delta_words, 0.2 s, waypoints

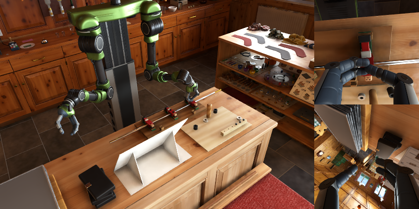R -511 822 948, 16 55 -82, 61 60 52, 41, tips 0 -30 145, 12 29 147, -12 29 147. L 194 1036 1485, 1 100 -1, 91 -1 42, 0, tips 0 5 124, 12 -3 127, -12 -3 130. Base. Camera 1967, -3 58 81, 100 6 0

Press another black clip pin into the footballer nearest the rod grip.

R right 2 up 1 near 1 tipaway 0t500500501i500500501m500500501 L up 10 tipaway 0 open 1t500505505i500496504m500497500 B500500500
